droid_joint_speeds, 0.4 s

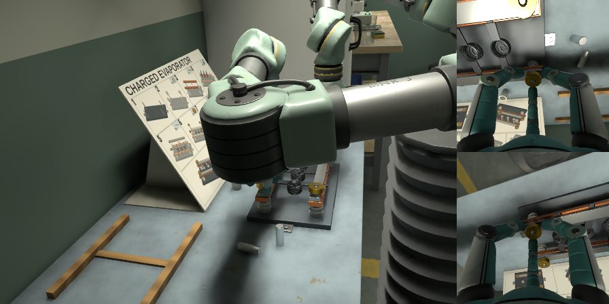R joints 113 34 -120 136 -111 77 -149, 342 -146 926, 0 0 -100, 71 70 0, 35, tips 0 -25 146, 22 13 146, -22 13 146. L joints 83 24 -82 110 -136 120 158, 442 65 927, 0 0 -100, -40 91 0, 35, tips 0 25 146, 22 -13 146, -22 -13 146. Torso joints 349. Base. Camera 272 738 1289, 31 -87 -39, -95 -30 -8

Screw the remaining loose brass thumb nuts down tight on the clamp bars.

[-0.15, 0.06, 0.18, 0.00, -0.10, 0.20, 1.38, 0.81, 0.000, 0.007, -0.002, -0.010, -0.005, -0.003, 0.009, -0.007, -0.004, 0.16, 0.01, -0.23, 0.00, 0.25, -0.30, -1.31, 0.81, 0.000, -0.008, -0.003, -0.013, 0.007, -0.004, 0.011, 0.007, -0.004, 0.001, 0.000, 0.000, 0.000]
